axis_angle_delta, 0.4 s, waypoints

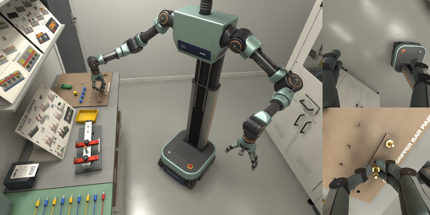R 428 -607 56, -4 1 -100, -98 21 4, 5, tips 0 -15 145, 12 7 147, -12 8 146. L 379 502 138, 0 0 -100, 0 -100 0, 126, tips 0 75 145, 12 -74 147, -12 -74 147. Base. Camera 1131 606 1046, -57 -48 -66, -65 76 1

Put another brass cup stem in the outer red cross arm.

right position: 0.3 -0.4 8.4; rotation: 0.21 0.15 0.97 2.8; gripper: 0.0; thumb: 0.0 0.9 -0.4; index: 0.0 -0.8 -0.3; middle: 0.0 -0.7 -0.3
left position: -0.1 0.0 0.0
base: 0.0 0.0 0.0
